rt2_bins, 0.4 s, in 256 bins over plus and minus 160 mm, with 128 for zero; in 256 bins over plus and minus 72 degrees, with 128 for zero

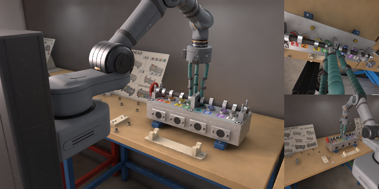R 638 -111 997, 0 0 -100, 87 -50 0, 36. Base. Camera -318 -538 1359, 75 56 -34, 60 -80 0

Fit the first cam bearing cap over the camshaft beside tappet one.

0 128 128 134 128 128 128 184 128 128 128
